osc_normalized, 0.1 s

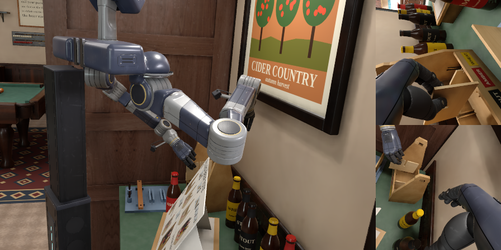R 436 -241 433, 0 0 -100, 69 72 0, 96, tips 15 -12 123, 21 106 124, 4 106 125, -13 107 122, -28 104 102. L 506 103 174, 63 -19 -76, 28 96 0, 0, tips 15 -39 124, 23 -53 125, 6 -52 125, -10 -43 56, -22 -42 51. Base. Camera -406 -1053 788, 58 77 -27, 81 -59 6

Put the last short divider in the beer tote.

[0.000, 0.000, 0.000, 0.000, 0.000, 0.000, -1.00, 0.000, 0.000, 0.000, 0.000, 0.000, 0.000, 0.000, 0.000, 0.000, 0.000, 0.000, 0.000, 0.000, 0.000, 0.000, 0.068, -0.020, -0.010, -0.005, -0.021, -0.030, 1.00, 0.000, 0.000, 0.000, 0.000, 0.000, 0.000, 0.000, 0.000, 0.000, 0.000, 0.000, 0.000, 0.000, 0.000, 0.000, 0.000, 0.000, 0.000]
